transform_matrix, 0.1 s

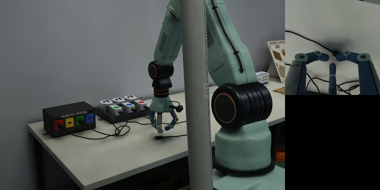R 367 -56 30, -2 -5 -100, 34 94 -5, 21, tips 0 -18 132, 16 9 133, -16 10 133. Base. Camera -528 681 525, 78 -56 -29, -58 -82 1
matrix: -0.939 0.343 -0.016 0.367 0.344 0.938 -0.051 -0.056 -0.002 -0.054 -0.999 0.030; gripper: 0.021; thumb: 0.000 -0.018 0.132; index: 0.016 0.009 0.133; middle: -0.016 0.010 0.133
base: 0.000 0.000 0.000

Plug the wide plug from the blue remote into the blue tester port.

matrix: -0.939 0.343 -0.016 0.366 0.344 0.938 -0.052 -0.057 -0.002 -0.054 -0.999 0.028
